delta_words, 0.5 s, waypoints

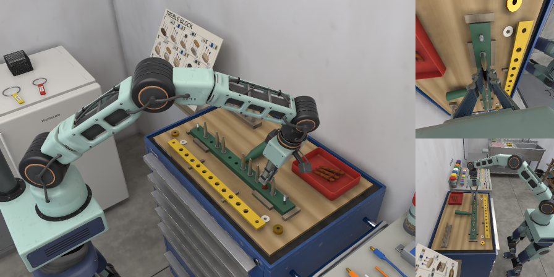R 123 824 839, -25 94 24, -70 0 -71, 11. Base. Camera 905, -4 63 78, 100 6 0

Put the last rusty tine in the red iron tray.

R right 14 up 48 away 8 tipnear 3 cw 1 tipright 2 close 11 B500500500
